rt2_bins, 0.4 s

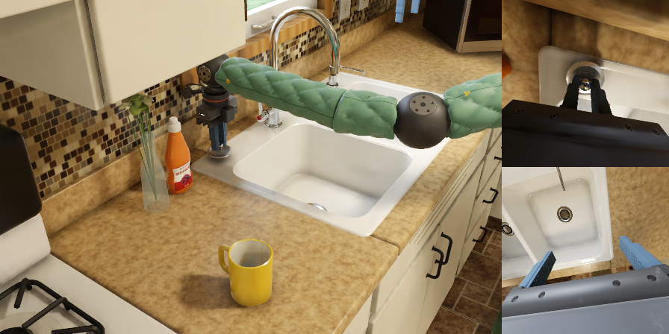R 740 32 1154, 0 0 -100, 0 -100 0, 110. L 972 660 923, 0 0 -100, 0 -100 0, 19. Camera 185 1566 1582, 51 -68 -52, -81 -59 -2

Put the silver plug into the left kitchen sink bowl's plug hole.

0 128 128 128 128 128 128 0 84 100 134 128 128 128 255
